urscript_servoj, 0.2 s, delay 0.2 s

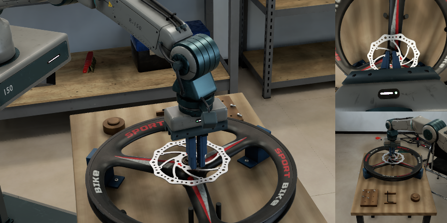R joints 13 68 -9 42 8 71 28, 741 -191 108, -1 0 -100, -73 -69 0, 7. Torso joints 554. Camera 1099 -1018 745, -39 77 -50, 90 42 -5
servoj([0.2226, 1.1875, -0.1486, 0.7274, 0.1458, 1.2398, 0.4846])
rq_move(239)
set_torso([0.554])

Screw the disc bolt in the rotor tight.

servoj([0.2262, 1.1846, -0.1307, 0.7306, 0.1248, 1.2374, 0.3918])
rq_move(204)
